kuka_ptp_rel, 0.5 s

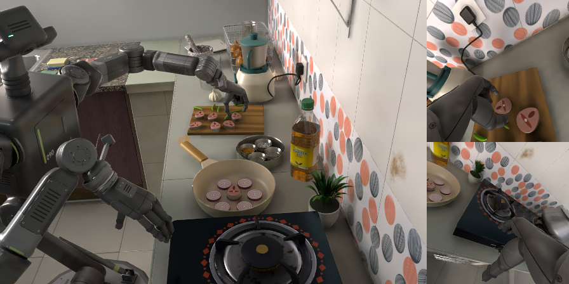R joints 69 59 -40 130 -118 101 -125, 434 -244 985, 0 0 -100, 100 0 0, 96, tips 15 -12 123, 21 106 124, 4 106 125, -13 107 122, -28 104 102. L joints 63 78 -60 92 54 -63 53, 512 543 850, 0 0 -100, -83 -55 0, 32, tips 15 -15 124, 14 -79 125, 7 -43 74, -10 -40 66, -21 -39 59. Torso joints 225. Base. Camera 763 -859 1631, -21 81 -54, 98 20 -7

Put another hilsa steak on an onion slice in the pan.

L: PTP_REL {A1 -2.24, A2 -0.39, A3 -0.86, A4 -0.50, A5 -1.49, A6 2.68, A7 1.69}
L: GRIP(19.8)
L: SET_thumb({thumb_x 0.0, thumb_y -7.4, thumb_z 0.0})
L: SET_index({index_x 0.0, index_y 8.7, index_z 0.0})
